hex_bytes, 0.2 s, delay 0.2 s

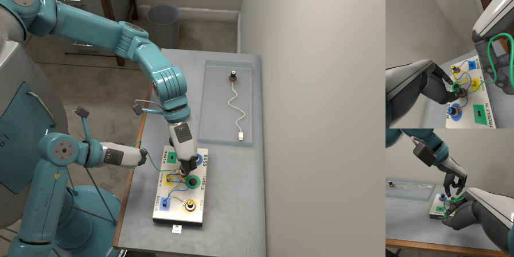R -141 731 424, 21 82 54, 93 0 -36, 0, tips 15 36 124, 17 54 126, 6 45 63. L -25 743 397, 0 100 -1, -41 1 91, 13, tips 15 -27 125, 15 -66 126, 7 -44 74. Base. Camera 839, 0 83 56, 100 0 0

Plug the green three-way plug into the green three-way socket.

800800800800800800FFF8008008008008008008008008007FE8028A37DC80D7FEDE6800800800800800800800800800800800800
